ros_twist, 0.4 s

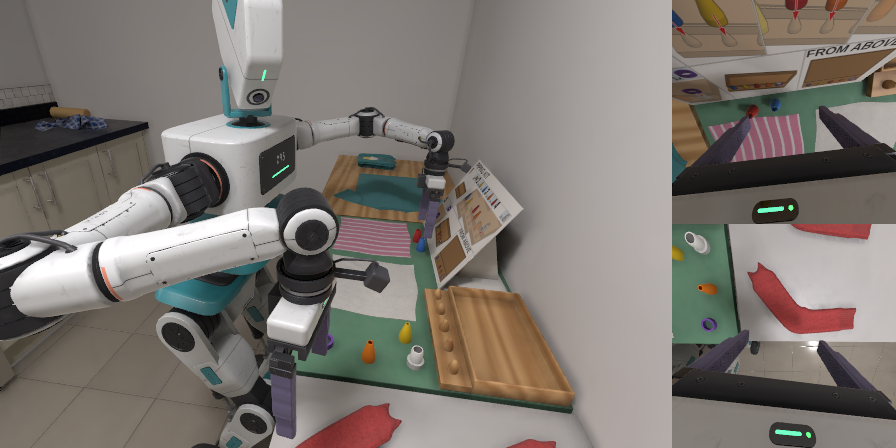R 363 -422 149, 0 0 -100, 0 -100 0, 128. L 513 269 102, 0 -5 -100, 15 -99 5, 128. Base. Camera 475 -746 577, -21 87 -45, 96 26 5

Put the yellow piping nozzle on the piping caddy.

right_twist: {linear: {x: 0.000, y: 0.000, z: 0.000}, angular: {x: 0.00, y: 0.00, z: 0.00}}
right_gripper: {position: 0.128}
left_twist: {linear: {x: 0.001, y: 0.038, z: 0.005}, angular: {x: 0.08, y: 0.00, z: -0.02}}
left_gripper: {position: 0.128}
cmd_vel: {linear: {x: 0.000, y: 0.000}, angular: {z: 0.000}}
